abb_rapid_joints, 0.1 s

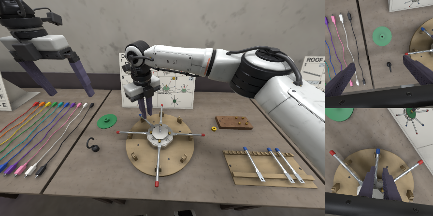R joints 98 1 -93 67 -81 90 -151, 501 38 867, 0 0 -100, 59 -81 0, 19. L joints 123 46 -105 83 -69 102 -150, 492 290 1008, 0 0 -100, -11 -99 0, 128. Torso joints 253. Base. Camera 152 -6 1227, 73 -6 -68, -8 -100 0
T_ROB_R: MoveAbsJ [98.2,1.0,-93.3,66.6,-81.3,90.3,-151.0], vmax, fine, tool0;
T_ROB_R: g_MoveTo 19.4;
T_ROB_L: MoveAbsJ [122.6,45.5,-104.6,82.9,-68.6,102.0,-149.8], vmax, fine, tool0;
T_ROB_L: g_MoveTo 128.0;
Set_torso [252.7];
Set_base [0.0,0.0,0.0];

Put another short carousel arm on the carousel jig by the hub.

T_ROB_R: MoveAbsJ [99.7,6.0,-94.5,72.0,-79.8,89.7,-147.3], vmax, fine, tool0;
T_ROB_L: MoveAbsJ [122.7,45.5,-104.5,82.8,-68.6,102.1,-149.8], vmax, fine, tool0;
